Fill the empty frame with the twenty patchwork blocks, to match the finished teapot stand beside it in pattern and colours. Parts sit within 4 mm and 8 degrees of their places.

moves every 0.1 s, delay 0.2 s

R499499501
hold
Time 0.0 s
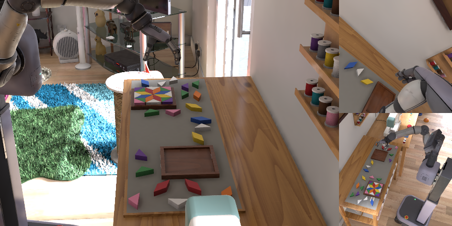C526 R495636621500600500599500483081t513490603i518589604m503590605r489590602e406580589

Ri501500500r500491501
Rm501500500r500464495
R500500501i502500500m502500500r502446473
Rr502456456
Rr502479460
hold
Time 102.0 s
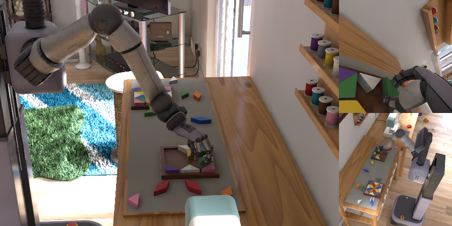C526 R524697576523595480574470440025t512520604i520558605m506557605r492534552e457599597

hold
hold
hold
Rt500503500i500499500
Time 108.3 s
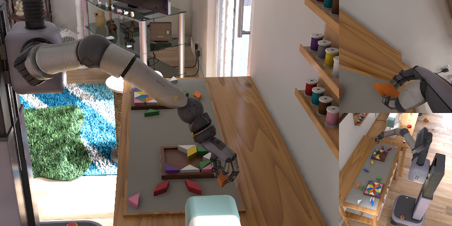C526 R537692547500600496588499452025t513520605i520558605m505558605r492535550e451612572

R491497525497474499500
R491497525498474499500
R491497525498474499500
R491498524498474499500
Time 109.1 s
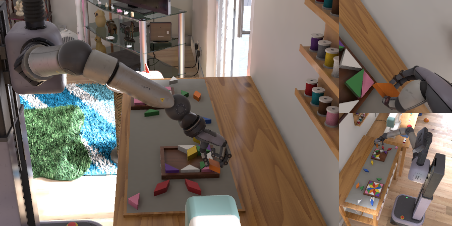C526 R532691561504600491600496506025t513520605i520558605m505558605r492535550e441613561

R491501524498474498500
R492501523498474498500
R491501524498473498500
R491501524498473498500
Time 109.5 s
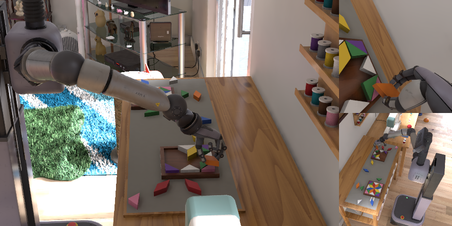C526 R529691568509599490594495533025t512520605i520558605m506558606r492535549e437618556

R491502524499474497500
R492502522499476497500
R493503519499479498500
R495502514499484498500
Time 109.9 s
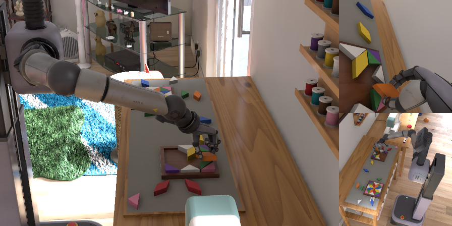C526 R527692576513599491581494558025t512520605i520558605m506558606r492535549e435624553

hold
hold
hold
hold
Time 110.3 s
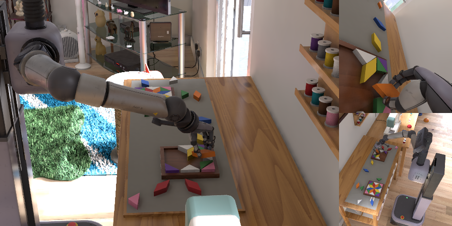C526 R525693580517598493568493573025t512520605i520558605m506558606r492535549e435627552

hold
R499505501
R498509502500499500500
R495510503
R493506504
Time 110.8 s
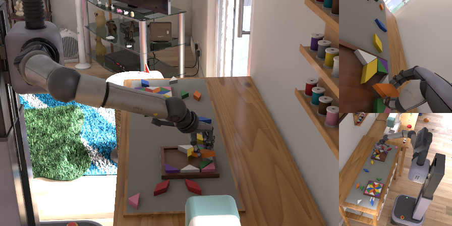C526 R525693581517598494567493574025t512520605i520558605m506558606r492535549e435627552

R493503503501500502500t501506499
R496501502502500504500
R500502500503500509500
R503503500504500512500
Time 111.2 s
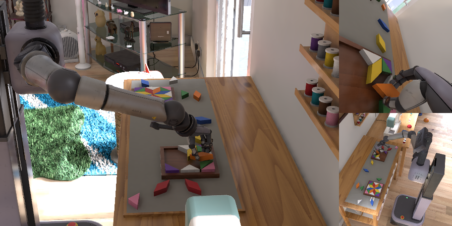C526 R524696581517598494567493574025t512520605i520558605m506558606r492535549e435628552

R504504500504500512500
R503504500504500511500
R501503501
hold
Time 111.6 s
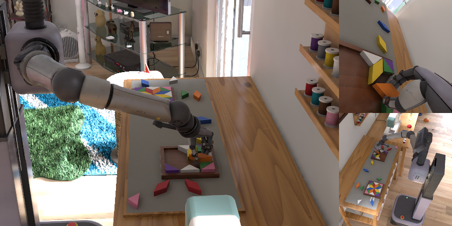C526 R524697581507600498567497574025t512520605i520558605m506558606r492535549e438628554

hold
hold
hold
hold
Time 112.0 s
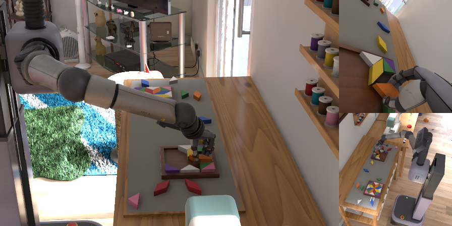C526 R524698581501600500567500574025t512520605i520558605m506557605r492535549e441629556

Rt501505499m500498499
Rt500502500i500499500m500499500
Rt500499500i500501500m500501500
R499499501t500498500i500503500m500502500
R499497501t500497500i500504500m500504500
R500494501t500496500i500505500m500505500
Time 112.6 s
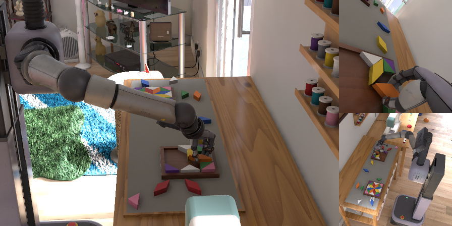C526 R524698581501600500567500574027t513519605i520558605m506558605r492535549e441629556

R500490501i500504500m500505500r500499503
R499487502t500498500r500499504
R494488511500496500500r500499505
R489492523500492500500r500500504
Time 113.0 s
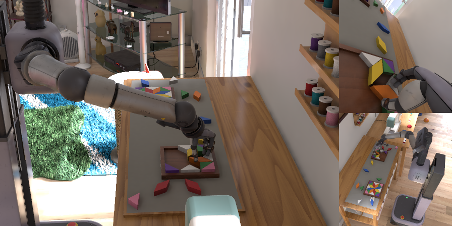C526 R524697581501600500567500574035t512515605i520563605m506563605r492535549e441628556

R482495539500487500500
R477496552500483500500e499496500
R473495560500480500500e500496501
R471494564500478500500
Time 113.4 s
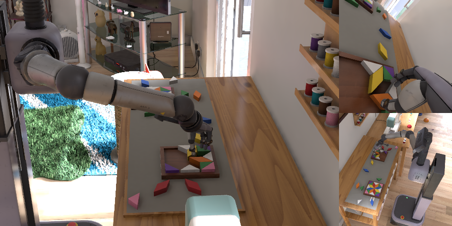C526 R521694587501600500562500578037t512514605i520564605m506564605r492534555e440627555

R470495565500478500500
R470496566500478500500m499500500
R470497566500478500500
R470498566500478501500
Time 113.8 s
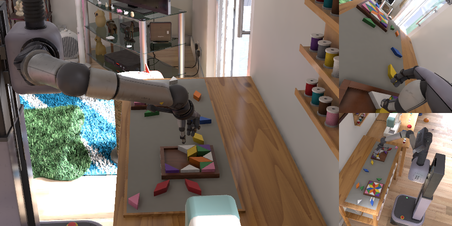C526 R513693605501600500544500590037t512514605i520564605m506564605r492534555e441625556

R470499566500477501500
R469500566500477501500
R470501565500477500500e525498525
R470501565500478500500
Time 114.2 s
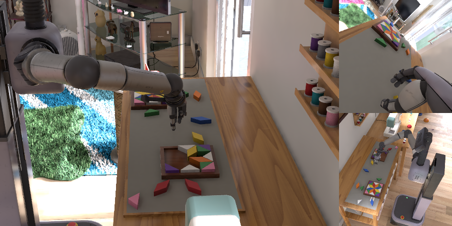C526 R504692625500600500521500598037t512514605i520564605m505564605r492534555e446622561

R470502565500478500500
R470503565501478500500
R471504563501479500500
R473505559501480500500
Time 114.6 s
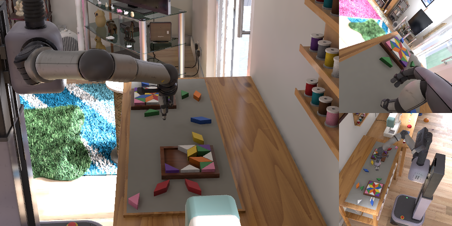C526 R495693645500600499497501600037t512514605i520564605m505564605r492534555e454621570

R477507548500484500500
R482508537500488500500
R489507523500493500500
hold
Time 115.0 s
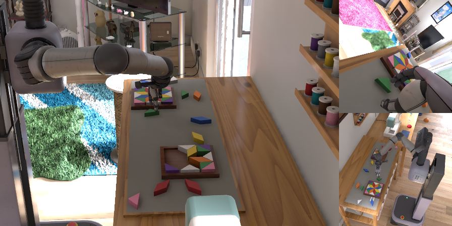C526 R486694664500600500475500597037t512514605i520564605m505564605r492534555e462621583

hold
hold
hold
R499506501
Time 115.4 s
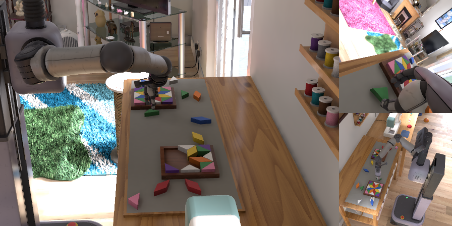C526 R484696669500600500469500595037t512514605i520564605m505564605r492534555e464622587

R499512500
R499517500
R499516500
R499512501
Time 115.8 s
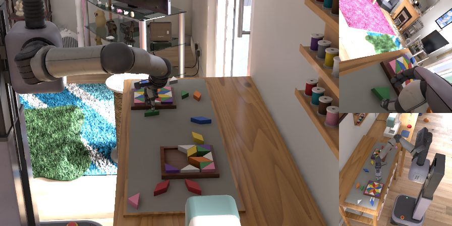C526 R484698669500600500469500595037t512514605i520564605m505564605r492534555e465623588

R499508501
hold
hold
hold
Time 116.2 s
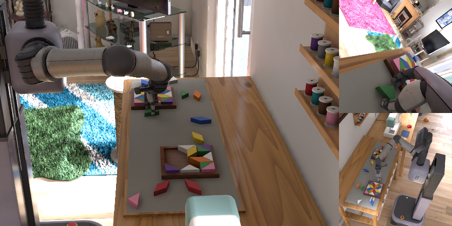C526 R484702669500600500469500595037t512514605i520564605m505564605r492534555e465625588

hold
Rt500506500i500495500m500495500
hold
Rt500506500i500495500m500495500
Rt500505500i500495500m500495500
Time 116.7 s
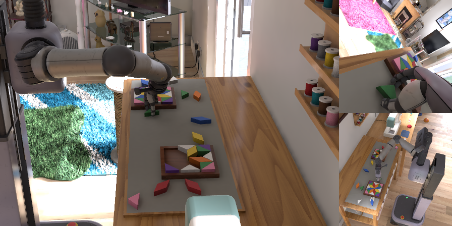C526 R484703669500600500469500595033t512517605i520562605m505562605r492534555e465625588

Rt500505500i500495500m500495500
Rt500505500i500495500m500495500
Rt500500499i500494500m500495500
Rt500504498i500498499m500498499
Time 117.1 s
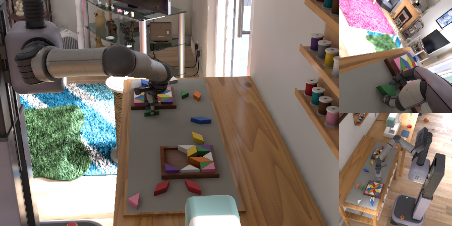C526 R484703669500600500469500595022t513522605i520556606m505556606r492534555e465625588

Rt501507498r500500498
Rt501509499i500499499m500498499
R500498500i499497499r500500498
R499494500t500506499r500500498
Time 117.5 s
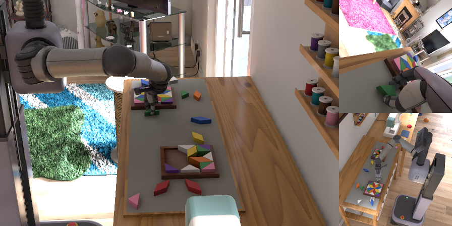C526 R484703669500600500469500595020t513523604i520555605m505555605r492534554e465625588

R499488501
R499481501e497493496
R501476495499502500500r500501498
R503474484498505500500
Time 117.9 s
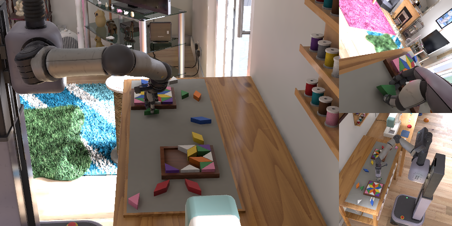C526 R484701669500600500469500595019t513523605i520555605m505555606r492534552e465625588

R506477469497510499500
R510483453496515499500
R513488442495519499500
R514491436494521499500
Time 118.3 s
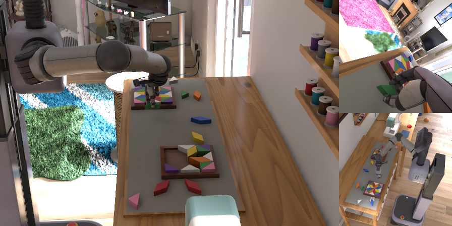C526 R485694663501600498476502597019t512523605i520555605m505555606r492535550e462620584

R515492434493522500500e466490460
R515494433493523500500
R515495432493523501500
R515496432493523501500
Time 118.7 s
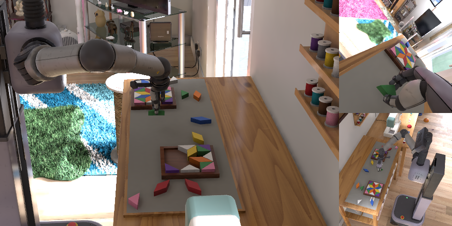C526 R490691643500600492498508600019t512523605i520555605m505555606r492535550e453615572

R515497432493522501500
R515497433493522501500
R515498433493522502500
R516499432493522502500e478506483
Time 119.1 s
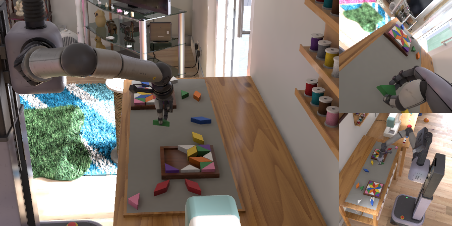C526 R495690622497599485522515596019t512523605i520555605m505555606r492535550e443615562

R516500432493523503500
R516501432493523503500
R516502433494522503500
R515503436494521503500
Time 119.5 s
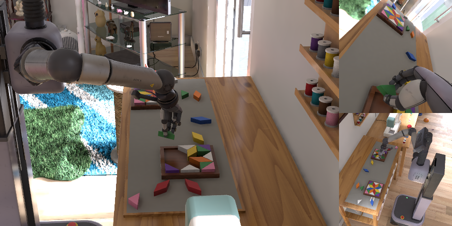C526 R500690600490598480544522587019t512523605i520555605m505555606r492535550e436616556

R513506444495518503500
R510511456496514503500
R507513471497510502500
R504510484
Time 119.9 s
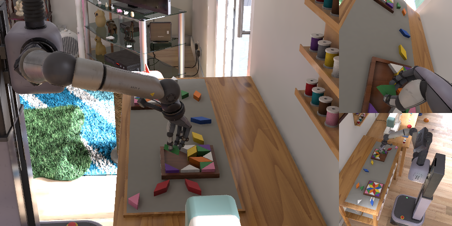C526 R504691581482596478561528574019t512523605i520555605m505555606r492535550e433617554

hold
hold
hold
hold
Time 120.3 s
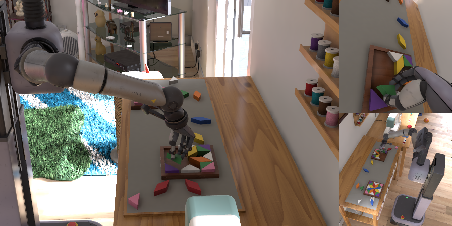C526 R506694575479595477565531570019t512523605i520555605m505555606r492535550e434618554

R499505501500499500500
R498509501
R498513501m500496498
R499512501
R499510500
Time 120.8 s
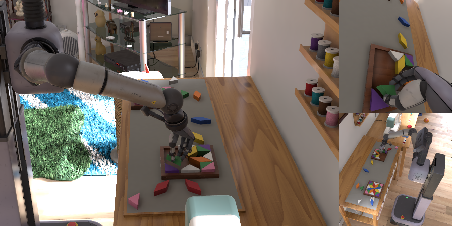C526 R506696575479595477564531570019t512523605i520555605m505555606r492535550e434619554

R499507500
R499504500
hold
hold
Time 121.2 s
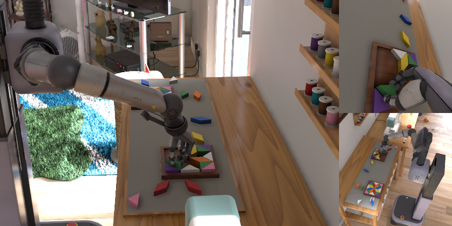C526 R505699575479595477564531570019t512523605i520555605m505555605r492535550e435620554

hold
Rt501505499i500498500m500498499
Rt500502500i500499500m500499500
R495499497t500499500i500501500m500501500e494505495
R492499493t500498500i500502500m500502500
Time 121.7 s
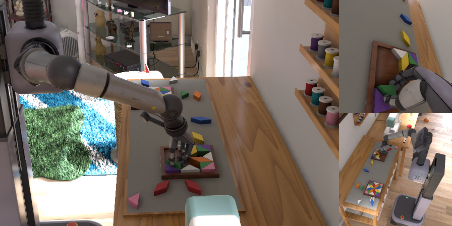C526 R505700575479595477564531570020t513523605i520555605m505555605r492535550e435620554

R491499492t500497500i500504500m500503500
Rt500495500i500504500m500504500
R497499498t500491500i499509500m500509500r500499502
R499497501i499508499m501508499r500499504
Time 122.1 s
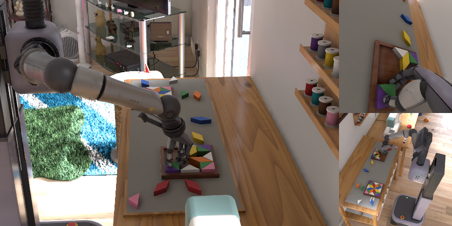C526 R504699573480595477564530570027t512521605i521560606m505560606r492535550e433621552

R500489502i499507499m501508499r500499504
R502481504i500502500m501502500
R505478513501499499500i500499500m500499500r500500502
R509480523503499497500i500497500m500497500
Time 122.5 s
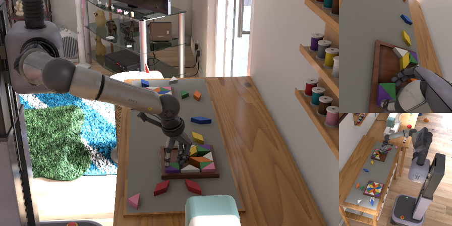C526 R503698573479595477564531570044t512513605i520569605m505569605r492534554e432621552

R515485539505498495500
R520490551507498494500m500499500
R523495560508498493500
R524498563509498492500
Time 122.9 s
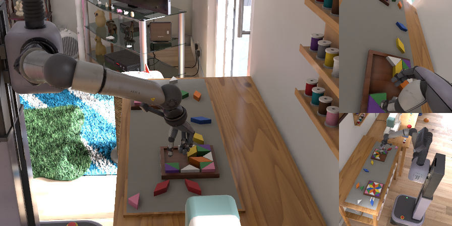C526 R507692580483596480564526572042t512512605i520567605m505567605r492534555e433619553

R524501565510498492500
R524502564510497492500e527504520
R524505562510498492500e527506521
R522506558509498492500e526510520
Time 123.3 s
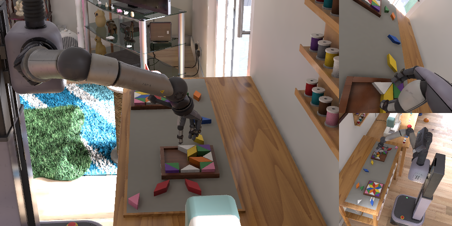C526 R514692600491599489564515575042t512512605i520566605m505567605r492534555e441616559

R518509548507498494500e523509519
R513511537505499495500
R508509522503499497500
hold
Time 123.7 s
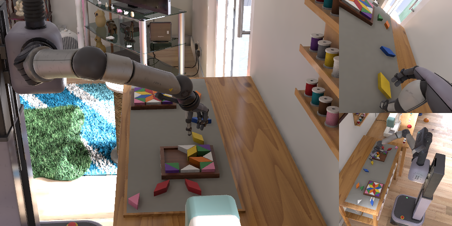C526 R521694617498600497563503578042t512512605i520566605m505567605r492534555e449618566

R501501505
hold
hold
hold
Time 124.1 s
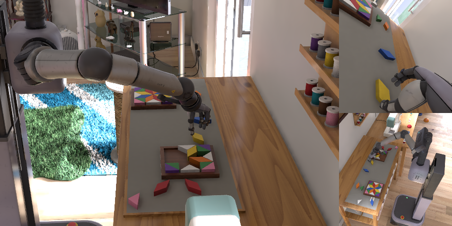C526 R523696621500600499563501578042t512512605i520566605m505567605r492534555e452620569

R499507501
R499513501
R499517501
R500516501
R500512501
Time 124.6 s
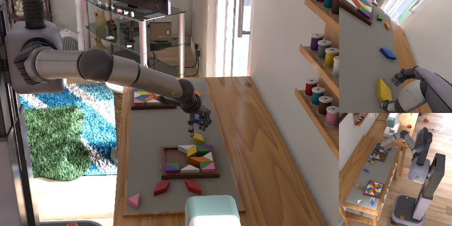C526 R523698621500600500563501578042t512512605i520566605m505567605r492534555e453621569

R500507501
R499504501
hold
hold
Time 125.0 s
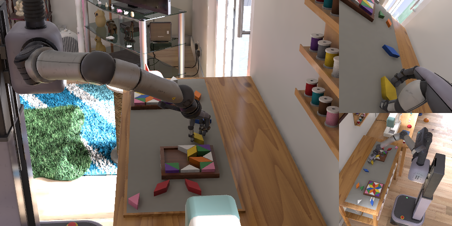C526 R523702621500600499563501578042t512512605i520566605m505567605r492534555e454623569

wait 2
Rt500505499i500495500m500495500
hold
Rt500505500m500495500
Rt500504500i500496500m500495500
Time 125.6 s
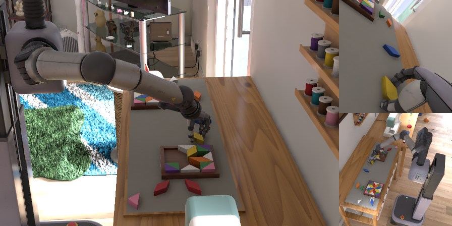C526 R523703621500600499563501578040t513513605i520566605m505566605r492534555e454623569

Rt500503500i500496500m500495500
Rt500504500i500496500m500495500
Rt500504500i500496500m500495500
Rt500499500i500496500m500501500
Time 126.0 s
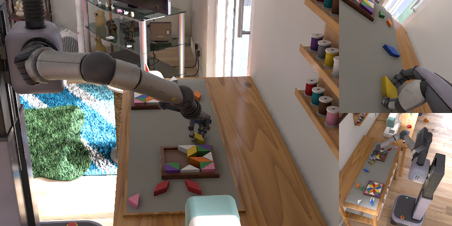C526 R523703621500600499563501578028t513518604i520560605m505559605r492534555e454623569

Rt500502500i501500500m500499500
Rt500507499i500499500m500497499r500500498
R499497501
R499494501t501508499i499497500m500496499r500500497
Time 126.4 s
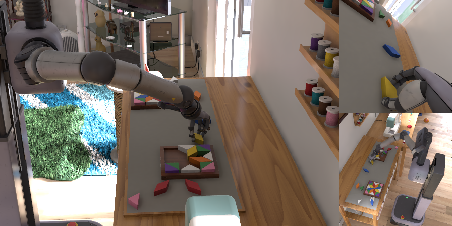C526 R523703621500600499563501578027t513518605i520557605m505558605r492534555e454623569

R499488501i499496499m500495499
R499481501r500500498
R498476495499503500500r500500498
R495473484498509499500
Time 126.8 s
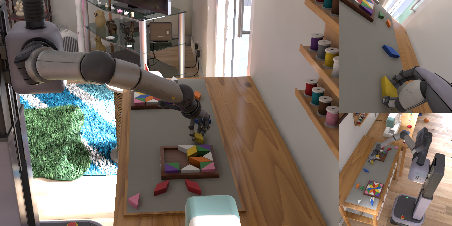C526 R523701621500600499563501578025t513520605i520558606m506557606r492534553e454622569

R491476472497515499500
R488482463496520498500t500507498i500498499r500501498
R487488458495523498500e478465497
R487492457495524499500e481463505
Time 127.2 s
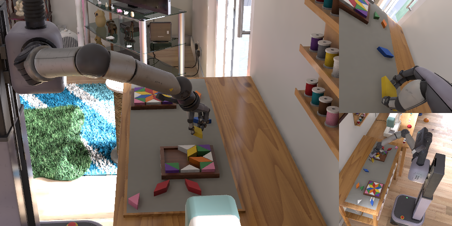C526 R522694617500600498568501573025t513519605i519557605m506557606r492534551e450616568

R487495456495525499500e485461513
R487497456495525500500e490459523
R487498455494525500500
R487499454494525500500
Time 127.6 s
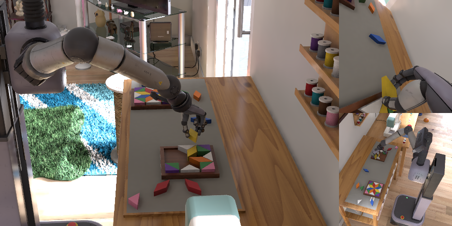C526 R518691604501600493584503554025t513519604i520558605m506557606r492535549e444605568

R488500454494525500500
R488501454494525500500
R489503457495523501500
R491504463495520501500
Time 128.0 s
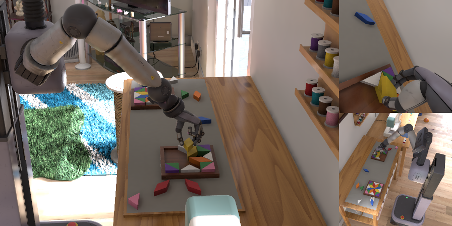C526 R515692590498599487595506530025t513519604i520558605m506557606r492535549e443592579

R493505473496514501500
R496503485497508500500
hold
hold
